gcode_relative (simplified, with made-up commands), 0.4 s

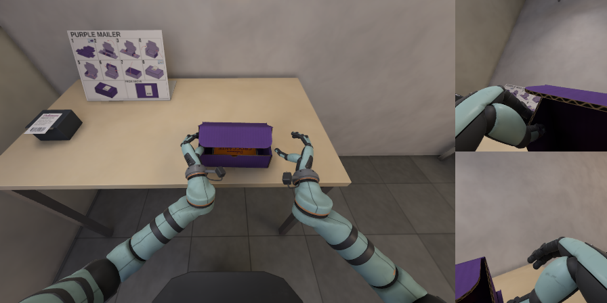R 513 -184 927, 84 46 -29, 54 -74 40, 58, tips 13 4 105, 18 74 105, 4 74 105. L 555 90 912, 94 -30 -15, -34 -79 -51, 0, tips 16 -34 104, 16 -48 107, 4 -41 103. Base. Head 0 42. Camera 157 -1 1330, 63 0 -78, 0 -100 0

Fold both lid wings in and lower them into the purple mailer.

T1 G91 G1 X40.5 Y2.6 Z29.0 A2.6 B14.2 C7.0 S57.9
T2 G91 G1 X0.3 Y0.4 Z-0.2
T2 M100 (thumb) -1.2 0.1 0.0
